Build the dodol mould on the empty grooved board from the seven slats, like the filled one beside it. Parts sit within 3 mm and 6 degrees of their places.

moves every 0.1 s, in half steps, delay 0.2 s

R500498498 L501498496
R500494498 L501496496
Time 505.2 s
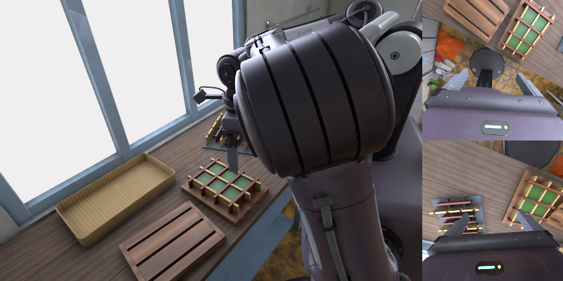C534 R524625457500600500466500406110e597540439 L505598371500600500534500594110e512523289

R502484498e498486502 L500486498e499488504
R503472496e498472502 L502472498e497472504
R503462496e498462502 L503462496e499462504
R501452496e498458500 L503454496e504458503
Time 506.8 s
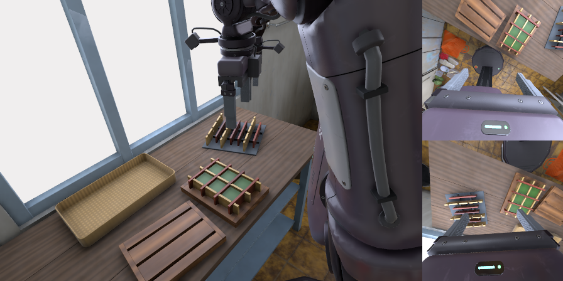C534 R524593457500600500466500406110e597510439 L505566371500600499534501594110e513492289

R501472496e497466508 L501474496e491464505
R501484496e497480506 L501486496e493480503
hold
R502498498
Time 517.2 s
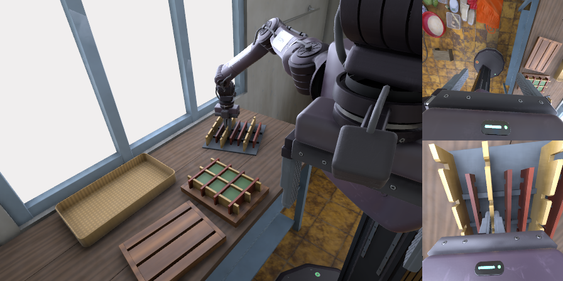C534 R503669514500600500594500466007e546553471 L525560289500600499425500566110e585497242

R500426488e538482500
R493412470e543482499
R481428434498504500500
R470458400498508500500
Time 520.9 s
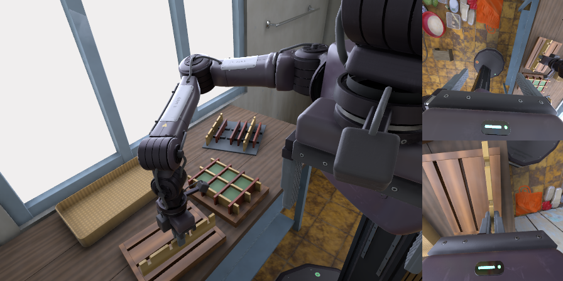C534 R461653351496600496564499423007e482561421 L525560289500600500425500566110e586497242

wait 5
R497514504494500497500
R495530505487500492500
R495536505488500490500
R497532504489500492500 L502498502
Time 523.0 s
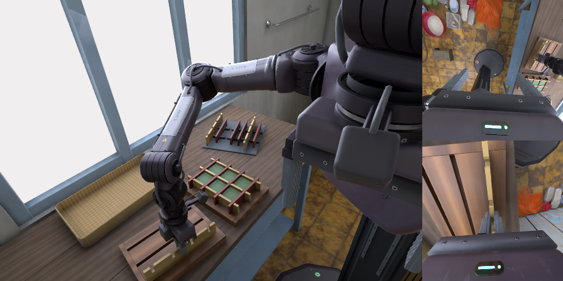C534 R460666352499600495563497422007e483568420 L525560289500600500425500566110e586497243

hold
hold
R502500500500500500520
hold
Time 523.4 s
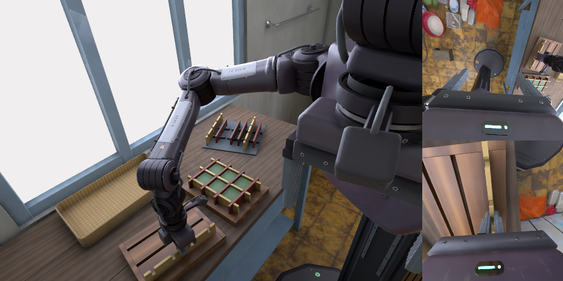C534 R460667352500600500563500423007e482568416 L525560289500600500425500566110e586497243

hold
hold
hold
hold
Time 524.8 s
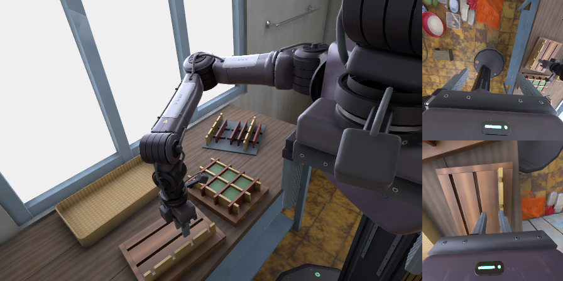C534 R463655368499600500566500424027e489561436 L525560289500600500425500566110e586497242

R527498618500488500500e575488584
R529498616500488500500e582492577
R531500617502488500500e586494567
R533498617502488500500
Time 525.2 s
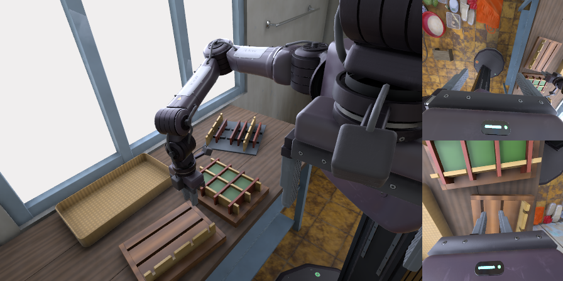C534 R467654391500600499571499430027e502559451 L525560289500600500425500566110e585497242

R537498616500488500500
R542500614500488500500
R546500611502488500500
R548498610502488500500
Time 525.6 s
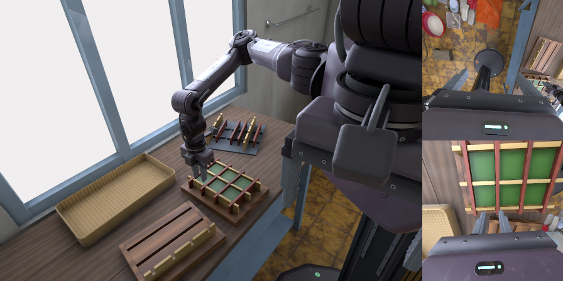C534 R474654418500600499578499437027e524558465 L525560289500600499425500566110e585497242

R553498608502488500500e597496514
R557498607502488500500e594498508
R561498606500488500500e589494503
R566498602500488500500e582492496
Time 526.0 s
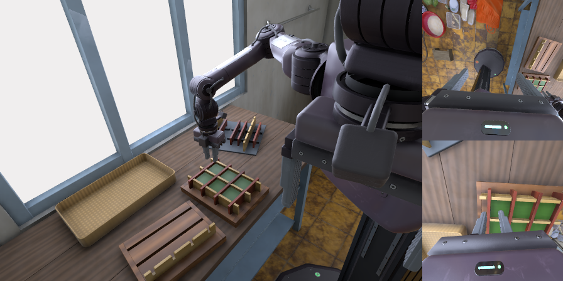C534 R485655443500600500583500444027e546557471 L525560289500600499425500566110e585497242

R569498599502488500500e577490491
R571498595502488500500
R575498594500488500500
R575498594500488500500
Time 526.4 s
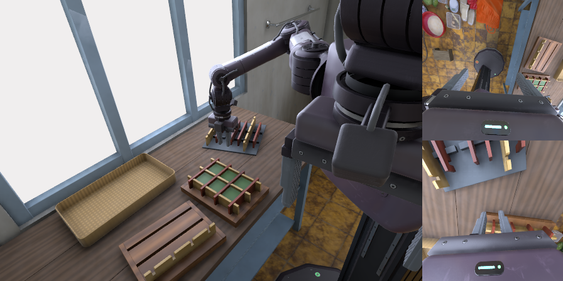C534 R499655466500600500588500452027e566555470 L525560289500600499425500566110e585497242

R575500594502488500500e541488487
R575502594502488500500
R567502582500490500500
R557504570500492500500
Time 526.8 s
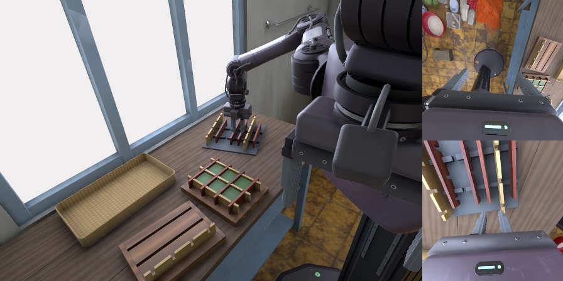C534 R515655487500600500592500460027e577551467 L525560289500600499425500566110e585497243

R539506547
R522506526
R511504510
hold
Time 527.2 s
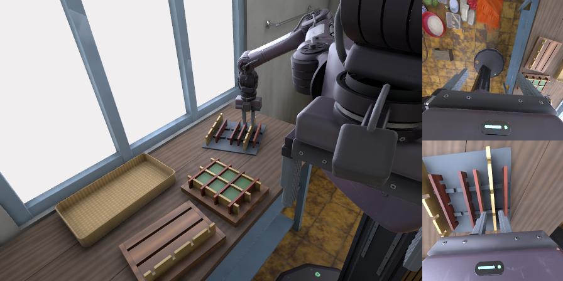C534 R527656503500600499594500466027e579549466 L525560289500600499425500566110e585497242

hold
hold
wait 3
R501498496
hold
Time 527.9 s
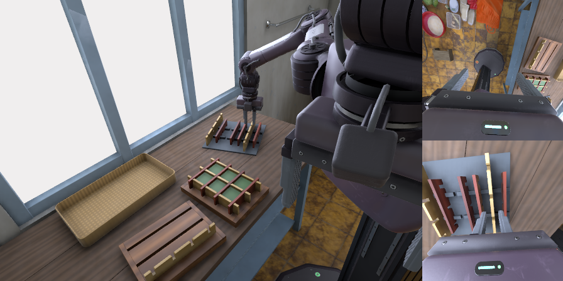C534 R528657505500600500594500466027e579549466 L525560289500600499425500566110e585497242

hold
hold
R502518500
R502538500e489522506
R500546500e489528506
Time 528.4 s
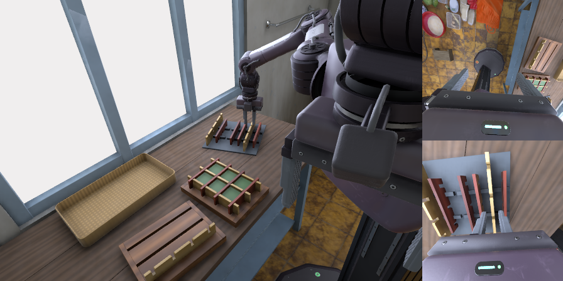C534 R528657504500600500594500466027e579549466 L525560289500600499425500566110e585497242

R502546498
R502532498
R502516498
hold
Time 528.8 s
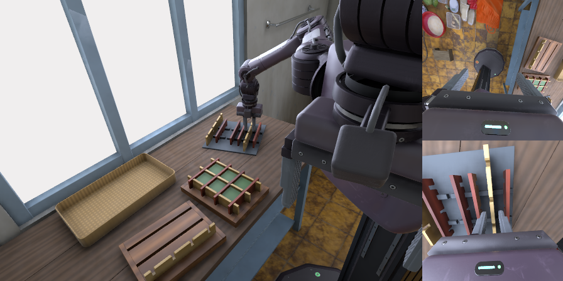C534 R528666504500600500594500466027e577554468 L525560289500600499425501566110e585497243

hold
R502498498502500500473
hold
hold
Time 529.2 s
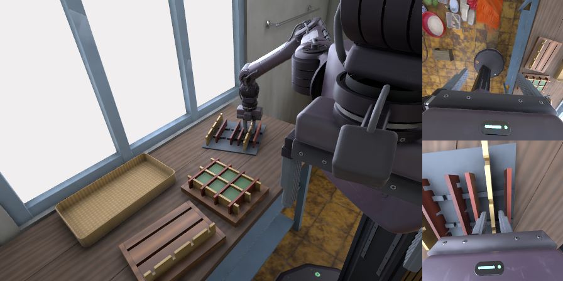C534 R528669504500600500594500466027e576555468 L525560289500600499425500566110e585497243

hold
hold
hold
hold
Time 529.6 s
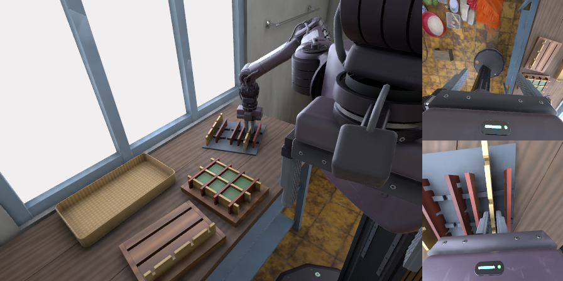C534 R528669504500600501594500466008e576555468 L525560289500600499425500566110e585497243

hold
R502476500
R500450498
R494424485
R483410469
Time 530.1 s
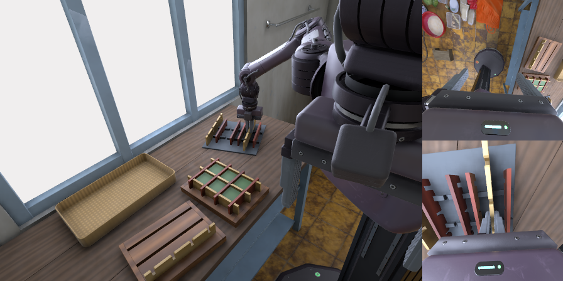C534 R528667504500600501594501466007e577554468 L525560289500600499425501566110e585497243

R460430438498504500500e513488494
R436460410498508500500
R424484398498510500500
R425496394498512500500
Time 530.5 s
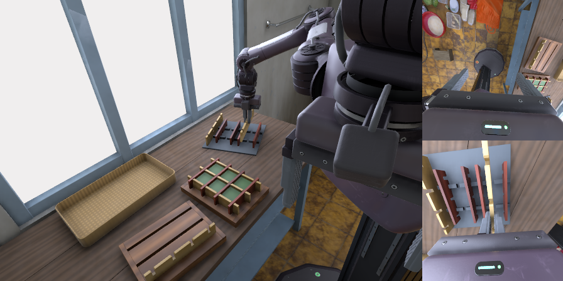C534 R523651497500600500593500465007e581548465 L525560289500600499425500566110e585497243

R425498392498514502500e453522516
R427498392500514502500e444514517
R431498393500512502500e426502516
R433498391498512500500e416510514
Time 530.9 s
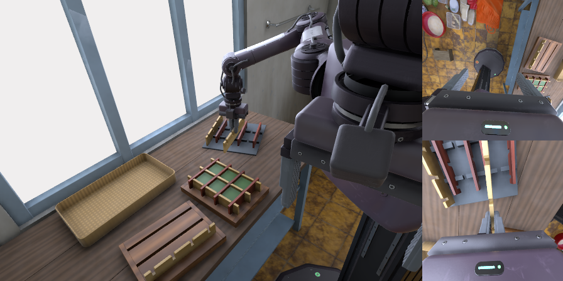C534 R506649474500600499590500456007e574551468 L525560289500600499425501566110e585496242

R431498389498514502500
R433500389498514502500
R436498388498514502500
R438498386498514502500
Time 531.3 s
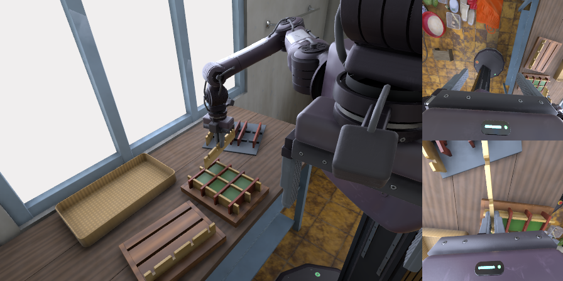C534 R490649450499600499585500447007e556553471 L525560289500600499425500566110e585497242

R440498386500514502500
R442498385500514500500
R445498383498514500500
R449498382498512502500e392508445
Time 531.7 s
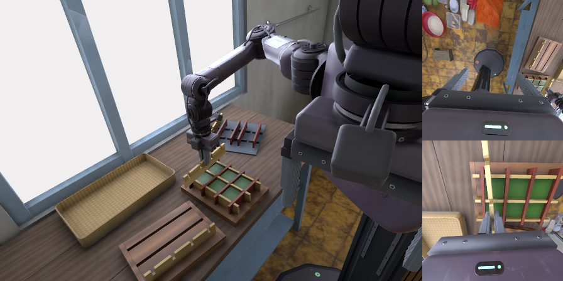C534 R476649425498600498579500439007e532557468 L525560289500600499425501566110e585497242

R451498380500512502500
R451496380500514502500
R455500379498514502500
R455502381498512502500e417502405
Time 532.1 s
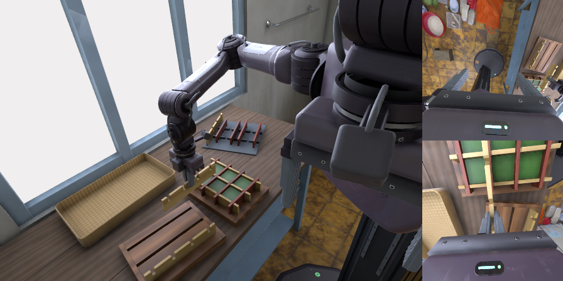C534 R463649398498600498573500431007e507559456 L525560289500600499425501566110e585497242

R459506394500512502500e430496407
R465510409500510502500
R478514437500506502500
R489516468
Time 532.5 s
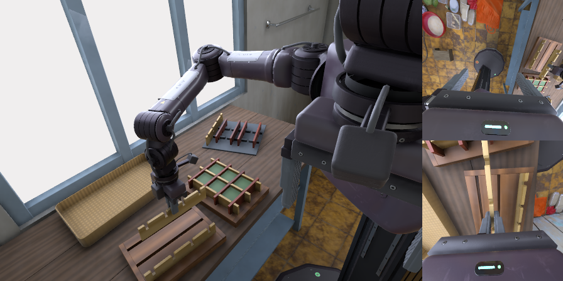C534 R453650373497600498565500424007e489560436 L525560289500600499425501566110e586497242

R498510489
hold
hold
hold
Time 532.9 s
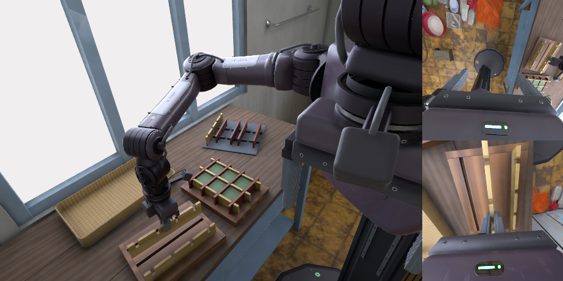C534 R450654363496600498563501422007e485562427 L525560289500600499425500566110e586497243

hold
hold
hold
hold
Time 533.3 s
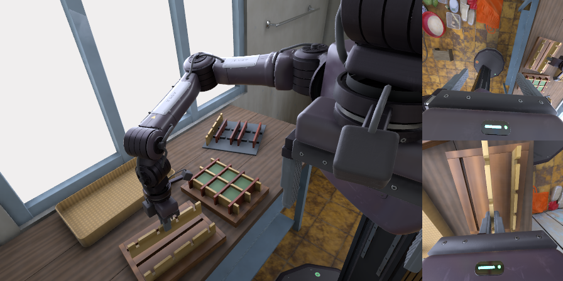C534 R450654364496600498563501422007e485562427 L525560289500600500425500566110e586497243

hold
R500510502492498497500
R499524504487498492500
R499532506487500492500
R499530504489500494500
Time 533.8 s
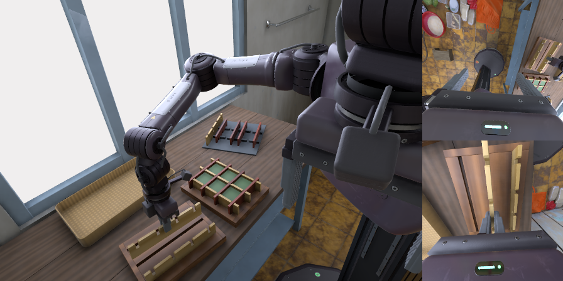C534 R449655364498600494564497423007e485563428 L525560289500600500425500566110e586497243

R502526500493500495500
R502520500
R502512502
R499504504
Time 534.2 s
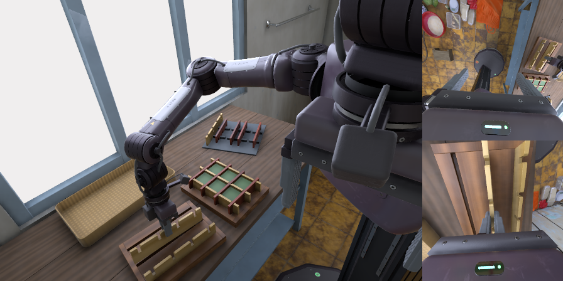C534 R449662364503599487563488423007e487566430 L525560289500600499425500566110e586497243

R501502506500500502500
R501502506502500502500
R506504503507500507500
R510510500514500511500
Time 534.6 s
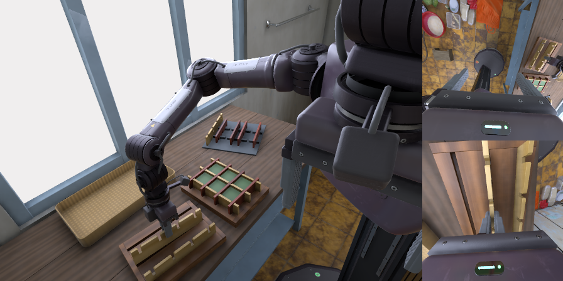C534 R449664365503599487563488423007e487567430 L525560289500600500425500566110e586497243

R507516497517498505500
R503516496516500499500
R502508498511500498500
hold
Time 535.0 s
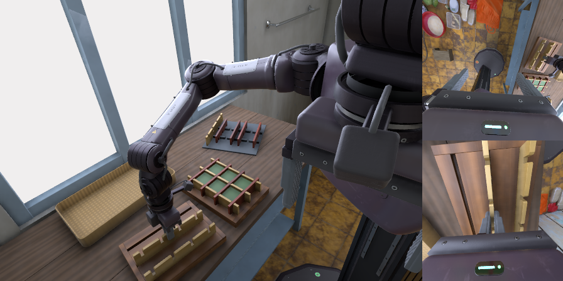C534 R450666365500600497563498423007e485568426 L525560289500600499425500566110e586497243

hold
hold
R502500500500500500520
hold
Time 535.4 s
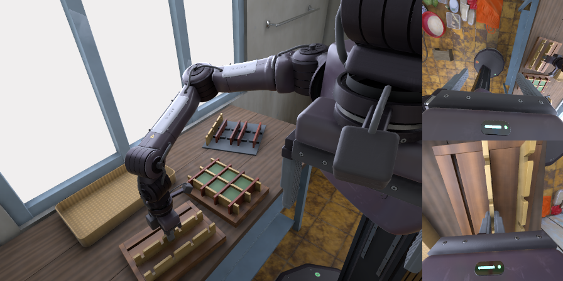C534 R450667365500600500563500423007e484568423 L525560289500600499425500566110e586497243

hold
hold
hold
hold
hold
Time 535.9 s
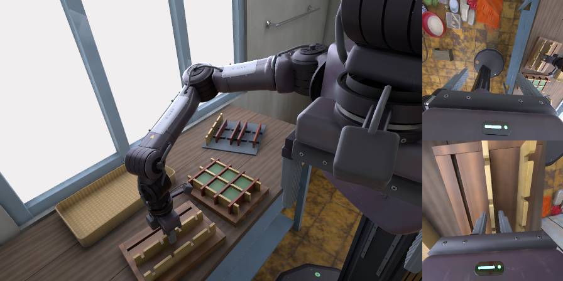C534 R450667365500600500563500423027e484569423 L525560289500600500425500566110e586497243

hold
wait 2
R502478500
R503456507
R509444532
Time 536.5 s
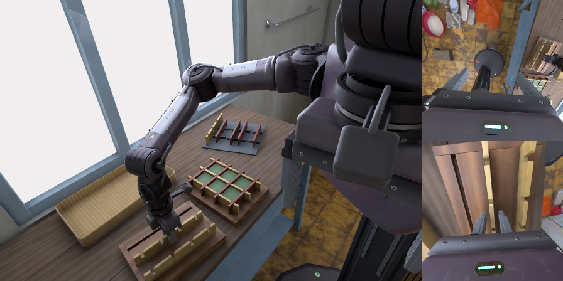C534 R450667364500600500563500423027e484569423 L525560289500600499425500566110e586497243

R518444562500498500500e523466557
R525462593500492500500
R529484614500488498500
R530496621500488498500
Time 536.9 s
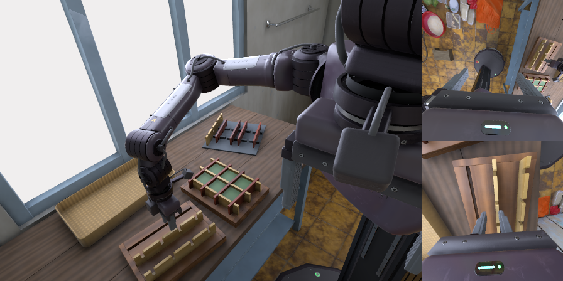C534 R452655374499600500564500424027e490561436 L525560289500600500425500566110e586497242

R528498620500488500500
R530500621500488500500
R531500619500486500500
R531498619502486500500
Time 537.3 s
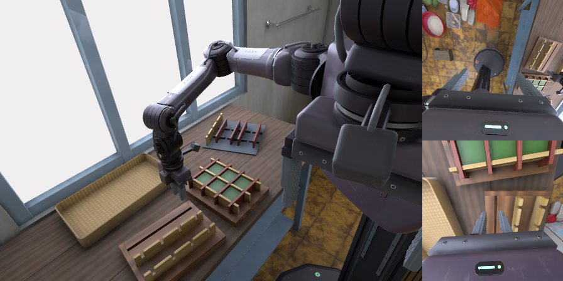C534 R457654398500600500571500429027e502560451 L525560289500600499425500566110e586497242

R531498619502488500500
R531498619500488500500
R531498619500488500500
R528498620502488500500
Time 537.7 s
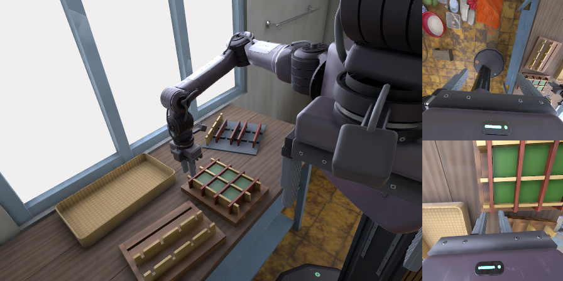C534 R464654425500600500577500437027e520559464 L525560289500600499425500566110e586497242

R531498619502486500500
R531498619500486500500e551498513
R531498619500488500500e541502509
R530498621502488500500e530500505
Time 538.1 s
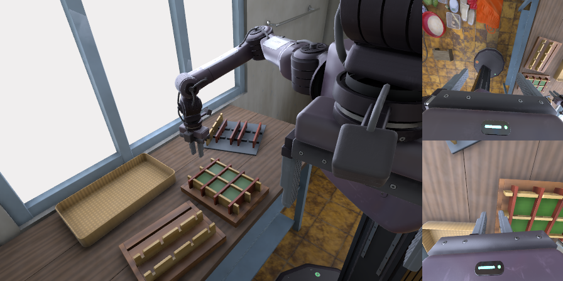C534 R471654455500600500584500446027e539557470 L525560289500600499425500566110e586497243

R529496618502486500500e520498503
R531498619500486500500
R531498619500488500500
R531498619502488500500
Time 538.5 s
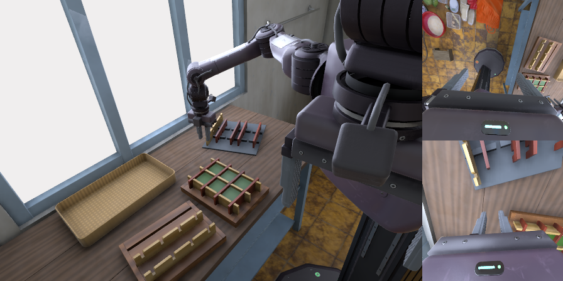C534 R476654479500600500588500453027e544556471 L525560289500600499425500566110e585497242

R529500616502486500500
R527502606502488500500
R524504589502490500500
R516504562
